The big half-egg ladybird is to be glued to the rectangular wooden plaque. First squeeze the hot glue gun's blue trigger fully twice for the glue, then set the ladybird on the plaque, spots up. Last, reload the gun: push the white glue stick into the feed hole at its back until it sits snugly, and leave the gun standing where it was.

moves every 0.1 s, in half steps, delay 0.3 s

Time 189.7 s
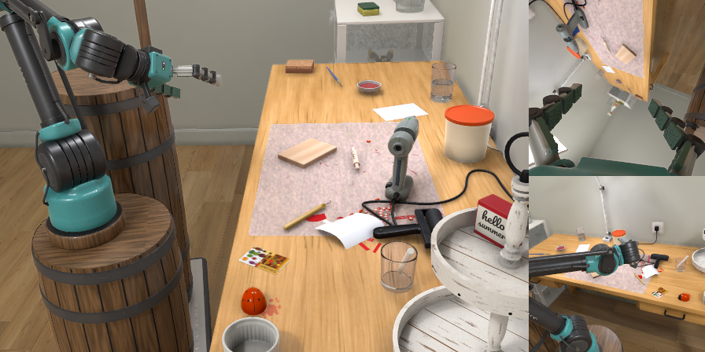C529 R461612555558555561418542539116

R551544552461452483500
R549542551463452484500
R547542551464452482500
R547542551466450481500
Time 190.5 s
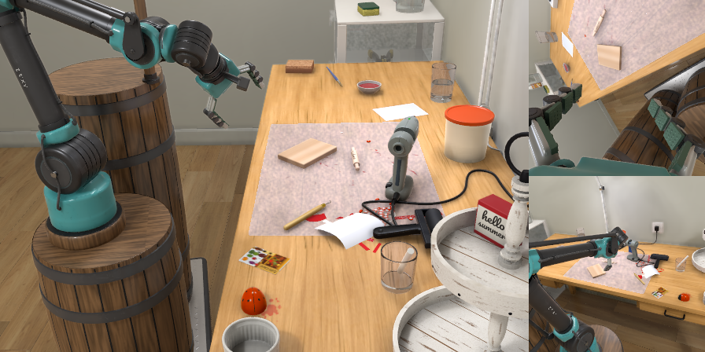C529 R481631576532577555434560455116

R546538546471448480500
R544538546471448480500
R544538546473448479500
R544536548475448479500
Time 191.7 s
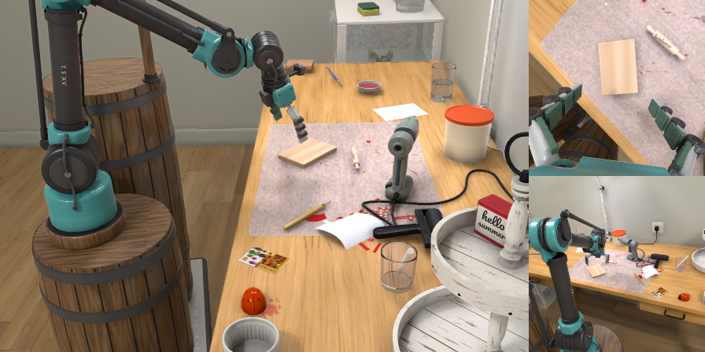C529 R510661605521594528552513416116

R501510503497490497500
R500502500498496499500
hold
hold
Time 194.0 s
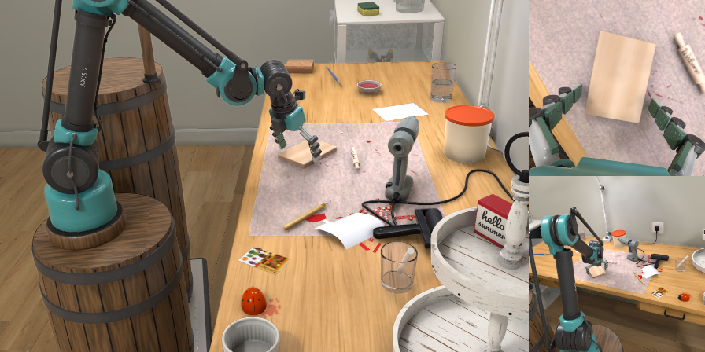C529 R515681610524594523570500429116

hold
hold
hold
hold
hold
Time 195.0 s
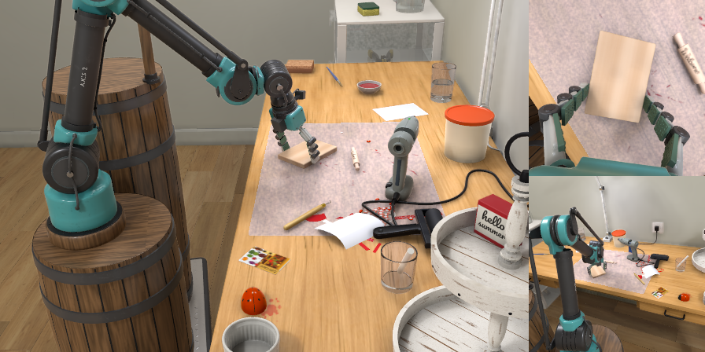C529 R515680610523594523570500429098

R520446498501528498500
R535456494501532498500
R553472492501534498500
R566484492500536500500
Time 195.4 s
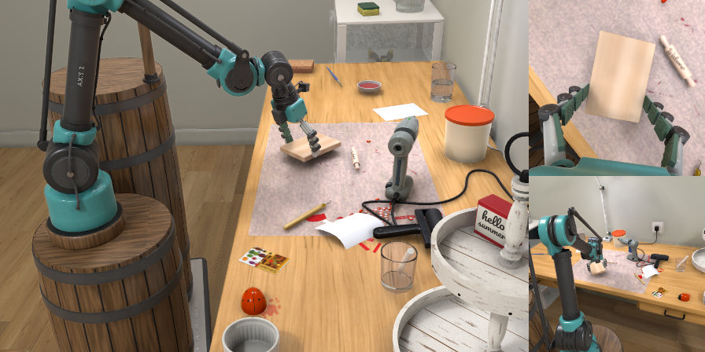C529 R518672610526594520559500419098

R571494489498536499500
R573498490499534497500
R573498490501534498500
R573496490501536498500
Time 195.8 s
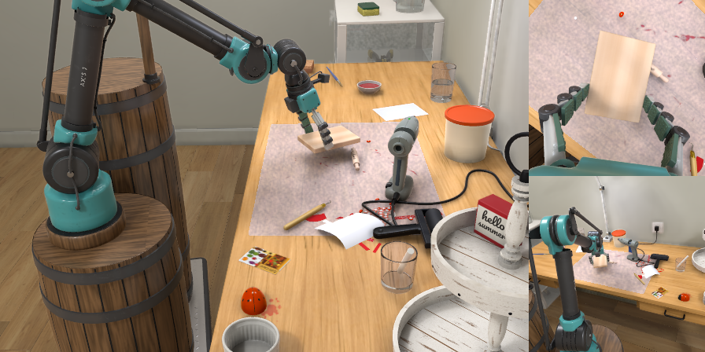C529 R530668608530595513538501408098

R573496488499536497500
R573496490499534497500
R573496490501534498500
R573496490500536500500
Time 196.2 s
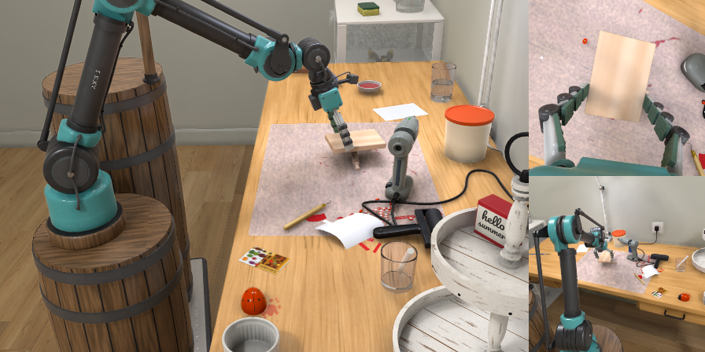C529 R549669605533594503509500400098

R571498489498536499500
R571498489499534497500
R570500491501534498500
R562512490501534498500
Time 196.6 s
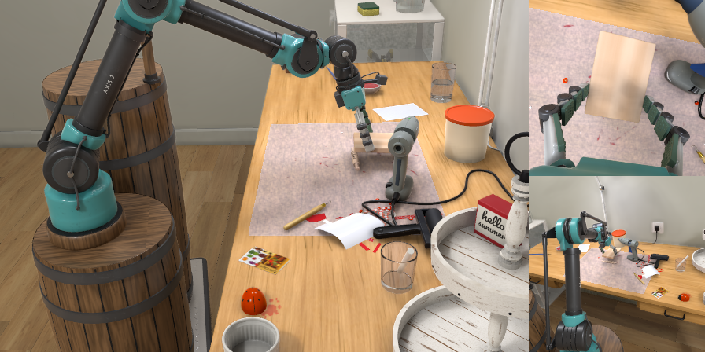C529 R565669603532595494481500402098

R549526492499534497500
R533536496499530497500
R518540497498524499500
R507534498500514500500
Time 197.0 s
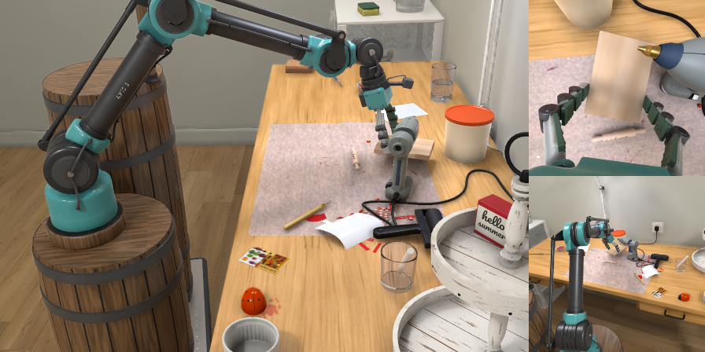C529 R578671600530595487459500409098

R500522500500504500515
R497508501
hold
hold
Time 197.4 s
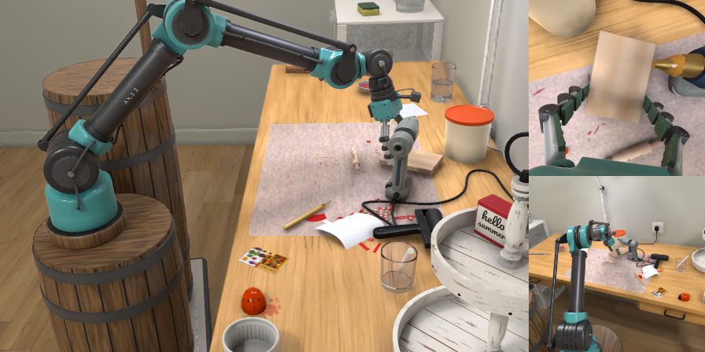C529 R582680600528594482446500416098

hold
hold
hold
hold
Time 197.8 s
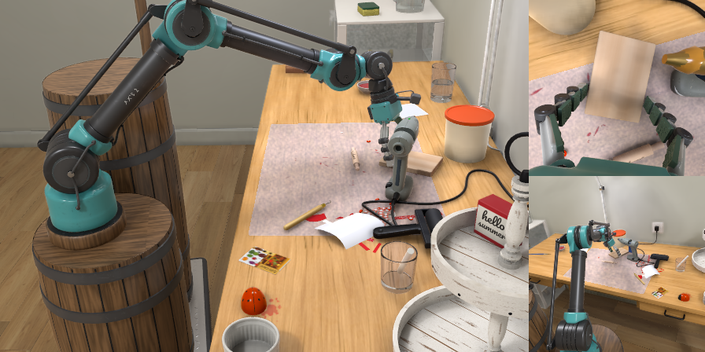C529 R582680600528594482446500416112

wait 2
R492484504
R484470503501500498488
R471454493497498495500
R462444480490496491500
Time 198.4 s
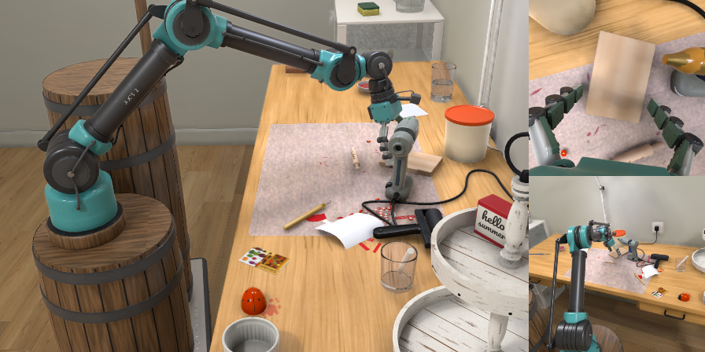C529 R582680600528594482446500416113

R457446457483492486500
R456454435479488481500
R457456425478486478500
R457456425477488480500
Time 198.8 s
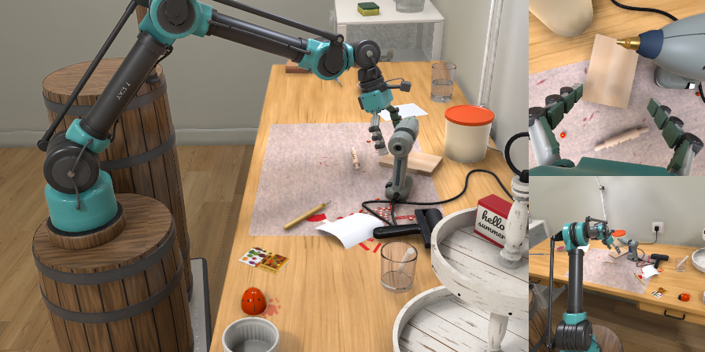C529 R576670597533592478448498415113

R456458427477488480500
R459460430478488478500
R474474437479488481500
R491490449480490483500
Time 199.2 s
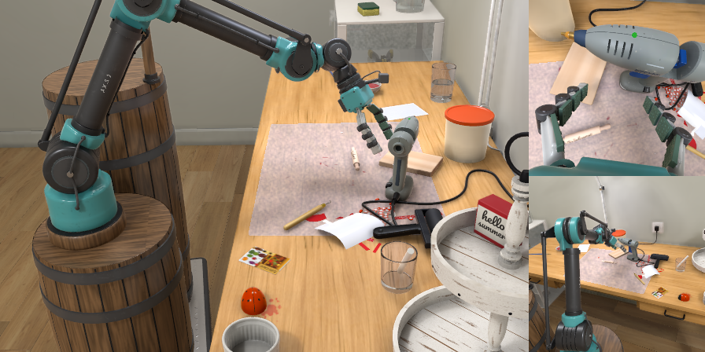C529 R566661581549581468456491411101

R503502470487494488500
R507506485492496493500
R506504494
hold
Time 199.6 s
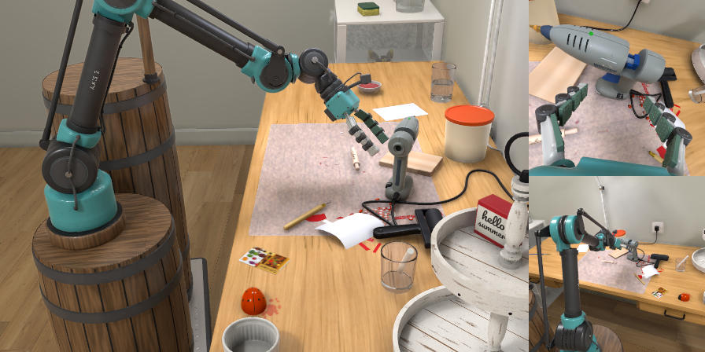C529 R562657568563567462463484409101

hold
hold
hold
R506504496
R513514492
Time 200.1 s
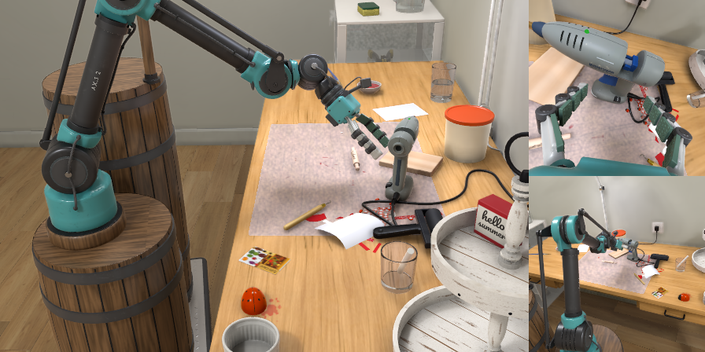C529 R563658567564566461463482409101

R521520488
R524524485
R524526485
R524524485501500498485
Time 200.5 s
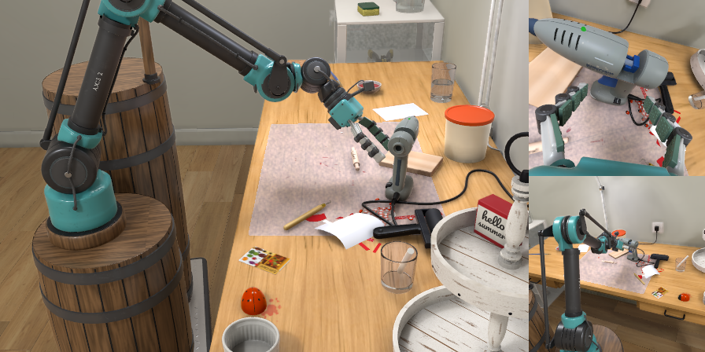C529 R566661566564566461463482409101

R518516489
R511508493
R503502499
hold
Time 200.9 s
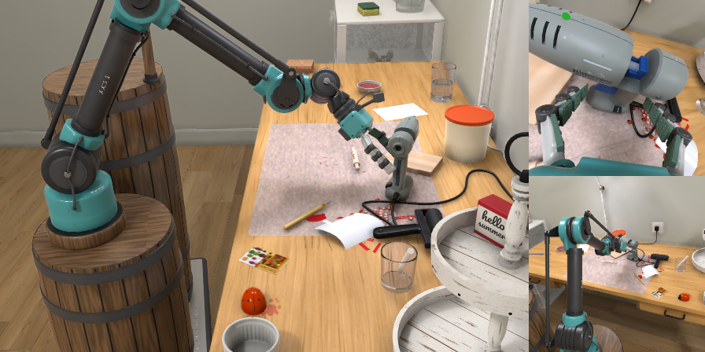C529 R572667562565565461463483409101

hold
R498496499500500500488
hold
hold
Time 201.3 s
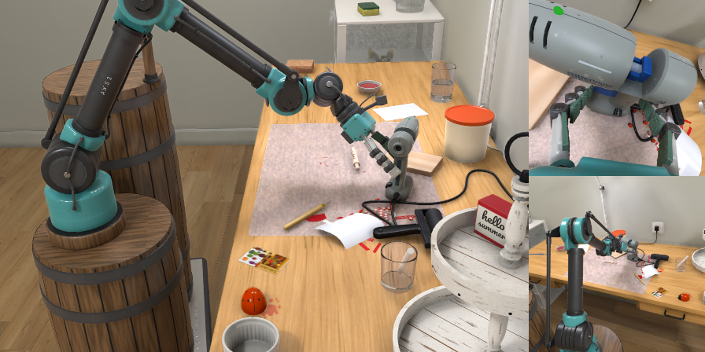C529 R572668562565565461463483409086

hold
R499498502500500500490
R498498499500500500490
R496496499503500499490
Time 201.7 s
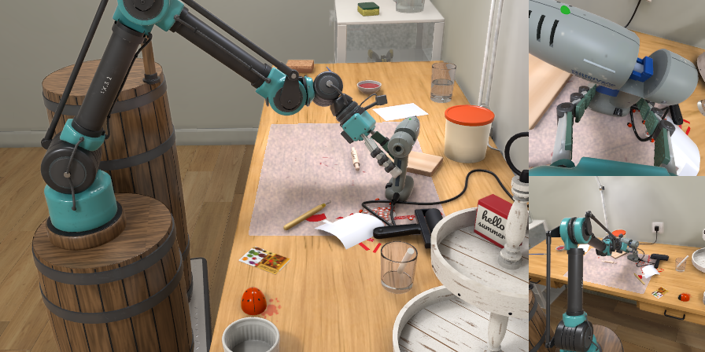C529 R572667561565565461463482409077

R493496496504500499490
R491496495504498499490
R491496495503498499490
R493496496503500499490
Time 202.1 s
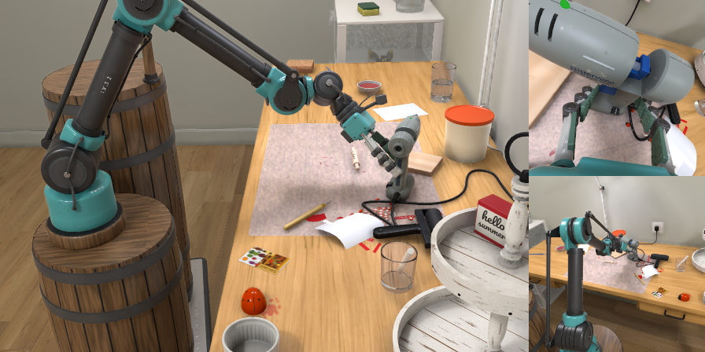C529 R572667561564565460463480409067

R497496497504502499490
R498496499504502499490
R497498501503500499490
R497498501503500499490
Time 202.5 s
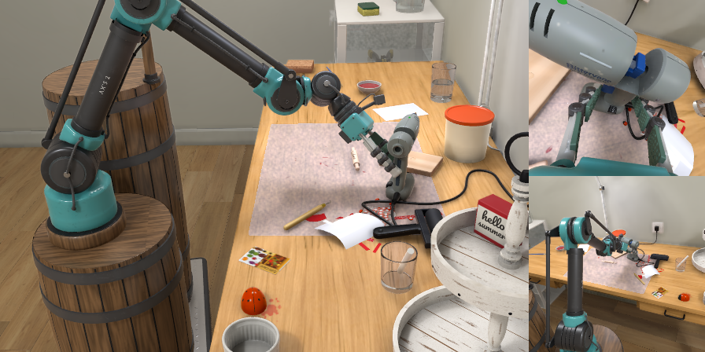C529 R571666559565565460463480409058

R497498501503500499508
R499500504
R502500507503500499517
R503502509
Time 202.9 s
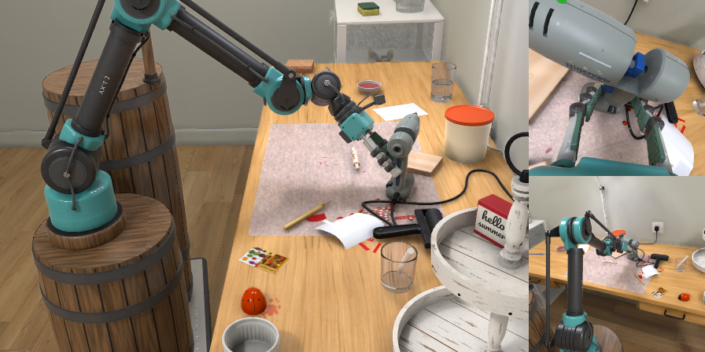C529 R571666559564565460463481409057

R506502508504500499515
R504498508
R501498504500500500504
hold
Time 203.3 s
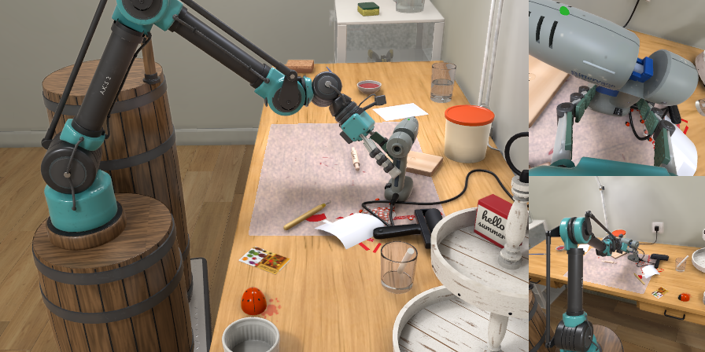C529 R572667561565565460463482409081

R499498502
R499498502500500500488
hold
hold
hold
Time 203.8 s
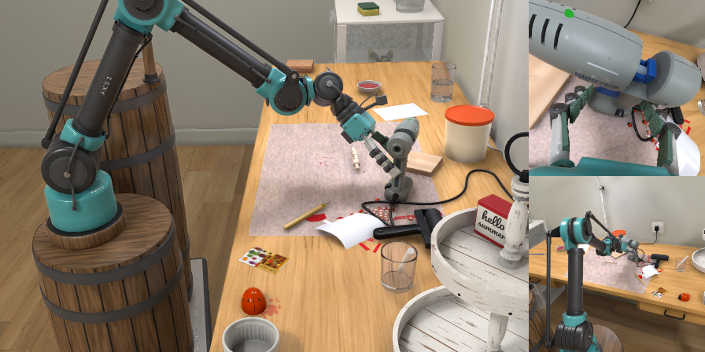C529 R572668561564566461463482409087

hold
R499498502
R499498502503498499490
R498496499503498499490
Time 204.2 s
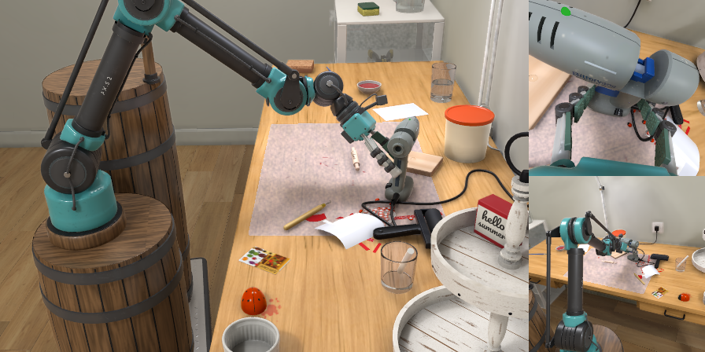C529 R572667561564565460463481409077

R494496498503500499490
R493496496505500497490
R494496494505500497490
R494496494504500499490
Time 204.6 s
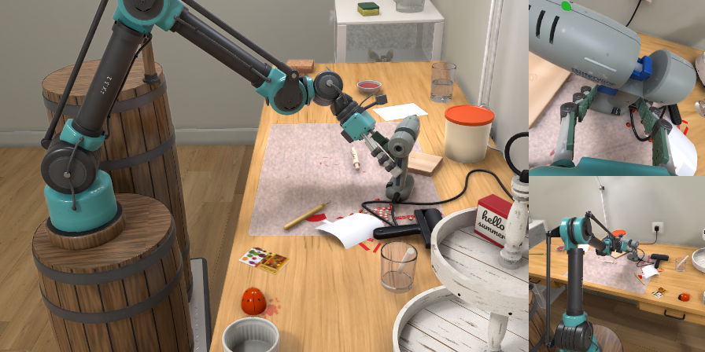C529 R572667561564565460463480409071

R495496496504500499490
R494498498503500499490
R496498501503500499490
R497498501504500499490
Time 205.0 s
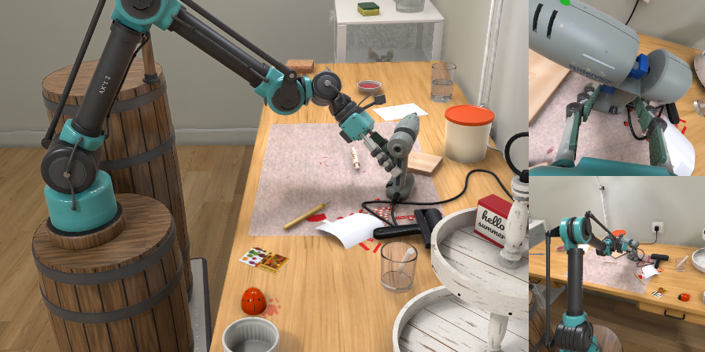C529 R571666560565565460463481409061

R497498501504500499490
R499498502504500499508
R501500504
R502500507504500499518
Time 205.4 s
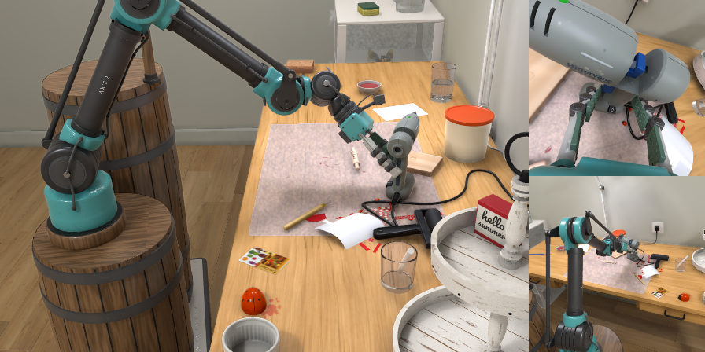C529 R571666559565565460463480409057

R503502509
R505504510504500499540
R504500508503500499527
R503498505
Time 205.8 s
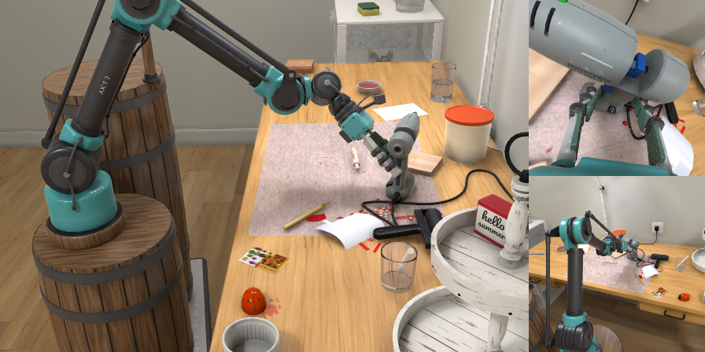C529 R571667560564565460464481409066

hold
R497496503
R489490507502502501500
R479478512505504504500
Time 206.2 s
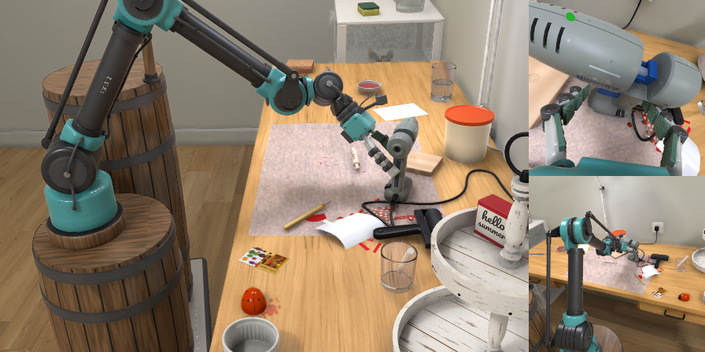C529 R572667561565566461463482409100

R462462521510506509500
R452452533515508513500
R462462547518510516500
R481480561519512519516
